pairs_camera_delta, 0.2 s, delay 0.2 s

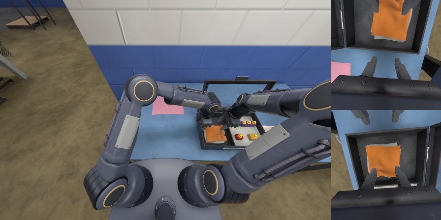R 343 89 675, -11 56 82, 1 -83 56, 45. L 226 88 675, 12 56 82, -1 83 -56, 45. Base. Head 0 54. Camera 743, 0 -58 -81

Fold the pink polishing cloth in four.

R: position x=-84 y=-9 z=+1 rotation rx=-1.0 ry=+1.8 rz=-1.3 | L: position x=-95 y=-7 z=+1 rotation rx=-0.9 ry=-2.0 rz=+0.9 | base forward=+0 left=+0 turn_left=+0.0 | head pan=-0.1 tilt=+0.0
